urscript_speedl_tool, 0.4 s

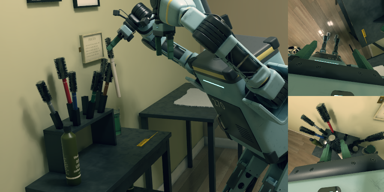R -167 185 1631, -74 67 -8, -10 0 99, 27. L 67 202 1426, 0 100 0, -32 0 95, 110. Camera 695, -2 25 97, 100 7 0

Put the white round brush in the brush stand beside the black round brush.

speedl(in_tool([0.154, 0.106, 0.055, 0.08, 0.21, 0.23]), a=5) # right
rq_move(255) # right
speedl(in_tool([0.000, 0.000, 0.000, 0.00, 0.00, 0.00]), a=5) # left
rq_move(0) # left
